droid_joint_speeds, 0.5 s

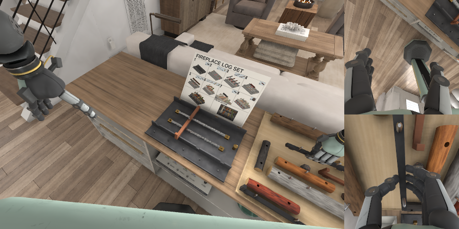R joints 90 73 -119 71 -62 10 -67, 448 -625 76, 0 1 -100, -92 39 0, 10, tips 0 -13 144, 23 15 146, 0 15 146, -23 14 146. L joints 160 62 -140 131 -84 31 -123, 376 341 383, 0 0 -100, 0 -100 0, 126, tips 0 76 145, 23 -74 147, 0 -74 147, -23 -74 147. Torso joints 749. Base. Camera 129 4 733, 60 5 -80, 8 -100 0

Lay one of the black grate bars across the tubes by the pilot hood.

[0.10, 0.02, 0.26, 0.46, -0.34, -0.18, 1.11, 1.00, 0.000, 0.000, 0.000, 0.000, 0.000, 0.000, 0.000, 0.000, 0.000, 0.000, 0.000, 0.000, 0.00, 0.00, 0.00, 0.00, 0.00, 0.00, 0.00, 0.00, 0.000, 0.000, 0.000, 0.000, 0.000, 0.000, 0.000, 0.000, 0.000, 0.000, 0.000, 0.000, 0.000, 0.000, 0.000, 0.000]
